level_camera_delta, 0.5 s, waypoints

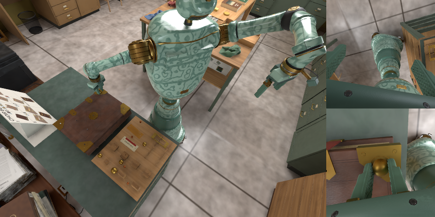R -370 912 713, 0 100 0, 46 0 89, 25. L 502 500 443, 0 100 -1, -91 0 -42, 110. Base. Camera 1008, 7 84 54, 100 -8 0

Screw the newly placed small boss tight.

R500501500500600500475 L500500500500500500500 B500500500
